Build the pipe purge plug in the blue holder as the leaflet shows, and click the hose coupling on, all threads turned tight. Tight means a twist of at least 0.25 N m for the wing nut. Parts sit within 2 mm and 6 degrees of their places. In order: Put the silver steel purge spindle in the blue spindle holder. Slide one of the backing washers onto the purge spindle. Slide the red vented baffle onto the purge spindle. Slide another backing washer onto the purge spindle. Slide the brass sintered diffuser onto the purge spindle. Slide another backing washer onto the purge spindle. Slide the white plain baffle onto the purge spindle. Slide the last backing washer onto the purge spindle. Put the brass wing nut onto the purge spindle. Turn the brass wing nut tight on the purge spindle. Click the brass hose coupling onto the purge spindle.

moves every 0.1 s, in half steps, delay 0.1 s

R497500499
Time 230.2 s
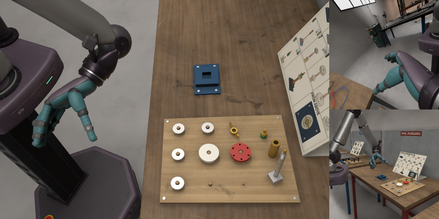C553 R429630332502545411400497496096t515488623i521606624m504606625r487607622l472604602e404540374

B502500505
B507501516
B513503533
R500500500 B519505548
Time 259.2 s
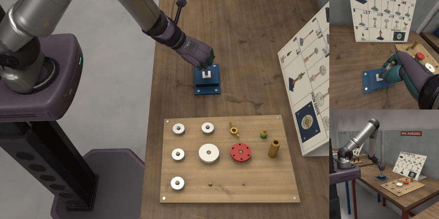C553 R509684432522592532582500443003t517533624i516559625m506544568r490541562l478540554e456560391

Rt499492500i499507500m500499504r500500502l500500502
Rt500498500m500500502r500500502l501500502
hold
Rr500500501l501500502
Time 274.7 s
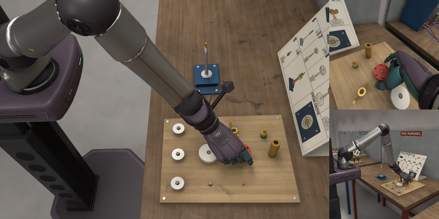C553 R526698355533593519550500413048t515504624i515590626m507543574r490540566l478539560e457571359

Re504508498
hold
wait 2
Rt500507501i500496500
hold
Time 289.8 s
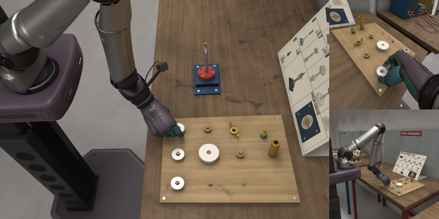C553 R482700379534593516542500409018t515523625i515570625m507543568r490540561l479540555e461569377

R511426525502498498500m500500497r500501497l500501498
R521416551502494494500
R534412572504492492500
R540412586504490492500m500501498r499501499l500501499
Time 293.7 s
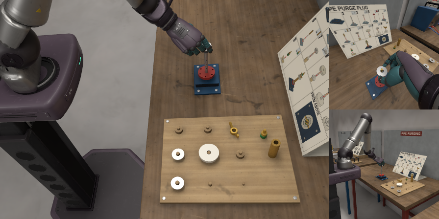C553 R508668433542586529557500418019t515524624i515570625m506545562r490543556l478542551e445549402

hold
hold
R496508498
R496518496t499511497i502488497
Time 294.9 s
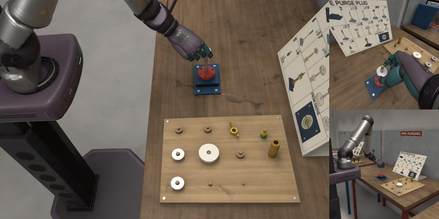C553 R508674433542586529557500418019t514523624i516569625m506545562r490543556l478542551e449553403

R502560500487500519500
R502576500485500521500
R500582500
R498576500
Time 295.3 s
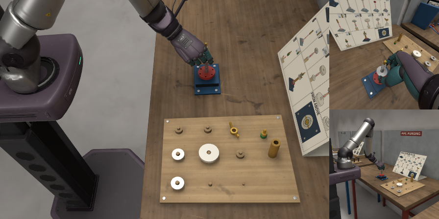C553 R509683433534591524557500418019t515524624i515570626m506545562r490543556l478542551e454559406

R498556498
R498536498
R498516498500500500500t500509498i501490497
hold
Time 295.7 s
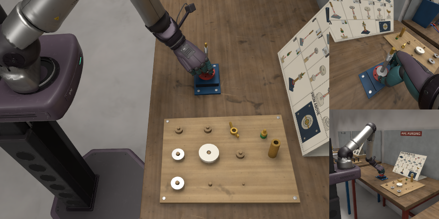C553 R509694433531593521557500418019t515524624i515570626m506545562r490543556l478542551e460567409

hold
Rt500506499i501494499m500500501l500500501
Rt500505499i501495499m500499502r500499501l501499502
Rm500499503r500499502
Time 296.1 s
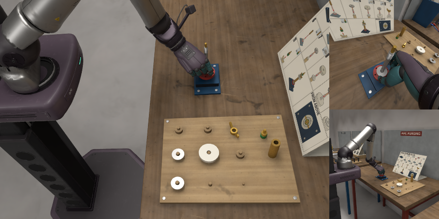C553 R509694433531593521557500418019t515523624i515570625m506545562r490543556l478542551e461568409

Rt500503500i500497500m500500501r500500501l500500501
Rt499500500i500499500m500501498r500501499l500501499
R489488489t500498500i500502500
R473470473t500495500i500503500l500500499
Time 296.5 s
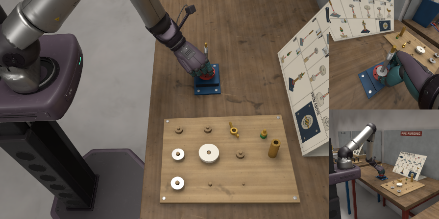C553 R508694433531593521557500418020t515523624i515571625m506545564r490543557l478542552e461568409

R479452447500502500500t500492500i500507500m500499503r500499501l500499501
R502444418500506500500m500499506r500498504l500498503
R531444395500510500500t500496500m500500507l501498505
R552448382500512500500m500500506r500497504l500499503
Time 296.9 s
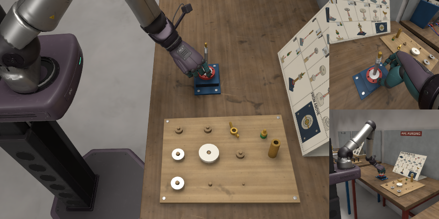C553 R506688426531593521556500417030t515516624i515577625m506544565r490542558l478541552e457561405

R560452379500512498500m500500505r500499505l501498503e477468431
R564458379500512498500m500499504l501499503
R564464377500512498500r500501504
R564472377500512500500r500500502
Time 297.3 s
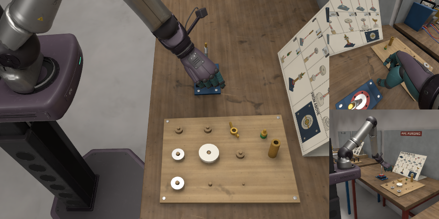C553 R516680406533593519550500413032t515515624i515578625m506544573r490540564l479539557e452555393

R564478375500512500500m500500501l500500501
R566484375500512498500l500500501
R566494375500512498500
R566502375500514498500
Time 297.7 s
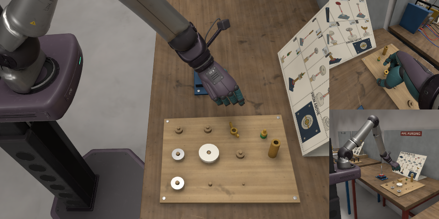C553 R527677386534593516544500410032t515514624i515578625m506543574r490540566l479539559e451555385

R566508377500514498500
R564510379500512498500
R558512391500510498500
R547510408500508500500
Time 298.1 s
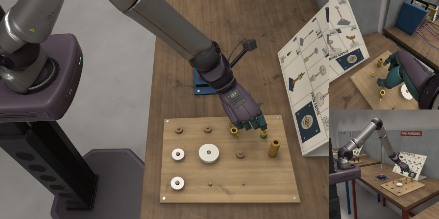C553 R539678365536592514537500407032t515514624i515578625m506544574r490540566l479539559e455560377

R531508437500506500500
R516502467
hold
hold
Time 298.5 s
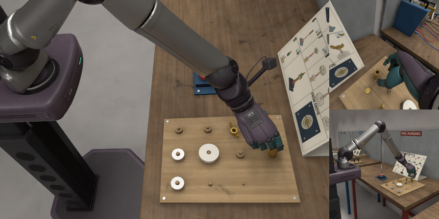C553 R545679352536592513533500406032t515514624i515578625m506544574r490540566l479539559e458565372

hold
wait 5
R498498502
hold
hold
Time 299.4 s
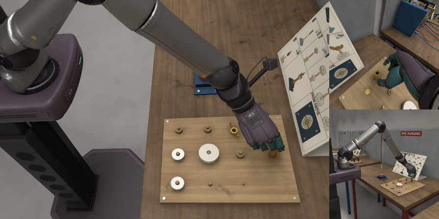C553 R546679352536592513533500406032t515514624i515578625m506544574r490540566l479539559e458566372

R504514502t500505500i500495500
R508528502
R512542505t500505500i500495500
R514546505
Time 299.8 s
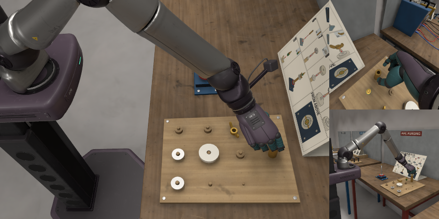C553 R547682353536592513533500406026t515518624i515574625m506544574r490540566l479539559e459567372

R510540504t500507499i500493499m500500498r500501498l500501499
R506534502t500501500i500498500m499500500r500501500l500501500
R502522500t500505499i500494499m500500499r500500499l500500499
R498514500t500498500i500503500m500500501r500500501l500500501
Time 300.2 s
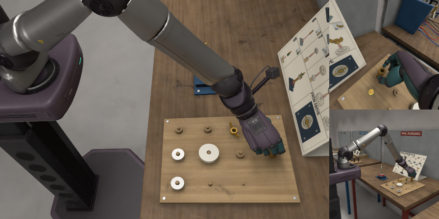C553 R549689354536592513533500406019t515523624i515570625m506543573r490541565l479540559e463573372

R498506500
hold
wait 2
Rt500504500i500497500
hold
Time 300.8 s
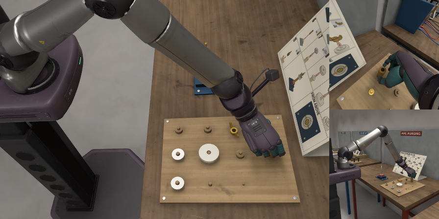C553 R549690354536592513533500406022t515521624i515572625m506543574r490541566l478539560e464574373

Rt500504500i500497500
Rt500503500i500497500
Rt500503500i500497500
Ri500497500
Rt500503500i500497500
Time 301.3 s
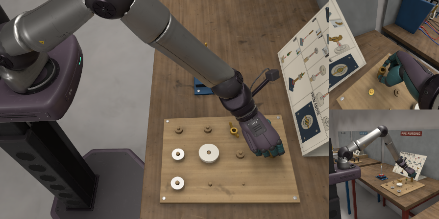C553 R549690354536592513533500406014t515527624i516568625m506543574r490541566l478539560e464574373

Rt500503500i500497500
Rt500503500i500497500
Rt500498500i500496500
Rt500502500i500498500
Rt500507498i500495498m500500498r500500498l501500498
